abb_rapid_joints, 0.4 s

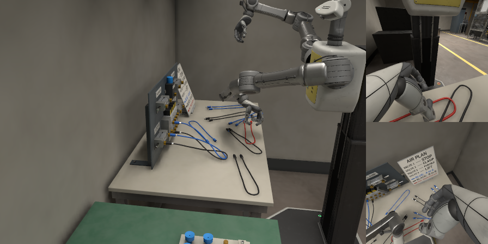R joints 86 111 -73 84 -54 91 -126, 464 -498 505, -13 74 -66, 60 -47 -64, 24, tips 15 30 134, 25 71 135, 6 70 135, -11 71 131. L joints 83 -11 -102 46 -57 103 82, 372 -130 81, 2 57 -82, 100 -1 2, 12, tips 16 -31 122, 18 -71 124, 7 -47 80, -11 -44 71. Torso joints 743. Base. Camera 471 1555 759, 16 -91 -37, -99 -17 0
T_ROB_R: MoveAbsJ [85.6,111.4,-73.2,83.9,-54.3,90.8,-126.4], vmax, fine, tool0;
T_ROB_R: g_MoveTo 23.7;
T_ROB_R: Set_thumb [15.2,30.5,134.4];
T_ROB_R: Set_index [24.7,70.5,135.1];
T_ROB_R: Set_middle [6.4,70.4,135.1];
T_ROB_R: Set_ring [-11.2,71.1,131.4];
T_ROB_L: MoveAbsJ [83.2,-11.2,-101.9,46.3,-57.4,103.5,81.6], vmax, fine, tool0;
T_ROB_L: g_MoveTo 12.1;
T_ROB_L: Set_thumb [16.4,-30.6,122.4];
T_ROB_L: Set_index [18.0,-71.2,124.0];
T_ROB_L: Set_middle [6.8,-46.8,80.0];
T_ROB_L: Set_ring [-10.8,-43.6,71.4];
Set_torso [743.5];
Set_base [0.0,0.0,0.0];

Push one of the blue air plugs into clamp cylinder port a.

T_ROB_R: g_MoveTo 23.8;
T_ROB_R: Set_thumb [15.4,29.9,133.7];
T_ROB_R: Set_index [24.8,70.7,135.2];
T_ROB_R: Set_middle [6.4,71.0,135.2];
T_ROB_L: MoveAbsJ [79.7,-13.1,-102.8,42.1,-56.7,101.9,82.1], vmax, fine, tool0;
T_ROB_L: g_MoveTo 12.3;
T_ROB_L: Set_thumb [16.7,-30.6,122.4];
T_ROB_L: Set_index [18.0,-71.0,123.9];
T_ROB_L: Set_middle [6.8,-46.9,80.2];
T_ROB_L: Set_ring [-10.8,-43.3,70.7];
